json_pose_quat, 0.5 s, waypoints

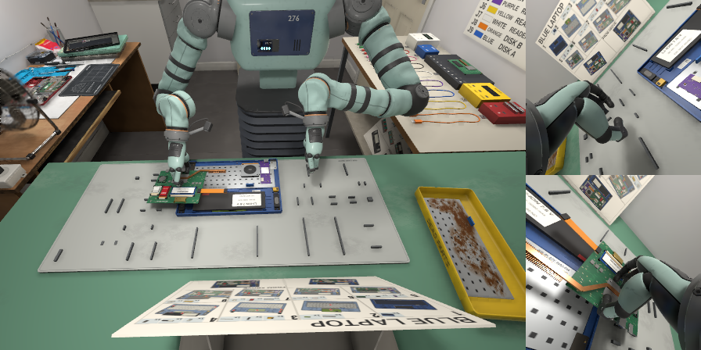R 445 -291 45, 3 -1 -100, 99 -15 3, 18, tips 15 18 91, 14 59 92, 5 37 57. L 433 68 79, 0 0 -100, -100 -3 0, 12, tips 14 -22 90, 14 -57 92, 5 -36 62. Base. Camera 928 -59 581, -68 -1 -73, 1 100 -1
{"right": {"position": [0.445, -0.291, 0.045], "rotation": [0.015, 0.757, 0.653, 0.009], "gripper": 0.018, "thumb": [0.015, 0.018, 0.091], "index": [0.014, 0.059, 0.092], "middle": [0.005, 0.037, 0.057]}, "left": {"position": [0.433, 0.068, 0.079], "rotation": [0.000, 0.718, -0.696, -0.002], "gripper": 0.012, "thumb": [0.014, -0.022, 0.090], "index": [0.014, -0.057, 0.092], "middle": [0.005, -0.036, 0.062]}, "base": [0.000, 0.000, 0.000]}

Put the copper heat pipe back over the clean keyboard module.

{"right": {"position": [0.385, -0.202, 0.038], "rotation": [0.011, 0.753, 0.658, 0.010], "gripper": 0.003, "thumb": [0.013, 0.020, 0.090], "index": [0.015, 0.053, 0.089], "middle": [0.005, 0.037, 0.058]}, "left": {"rotation": [0.001, 0.719, -0.695, -0.002]}}
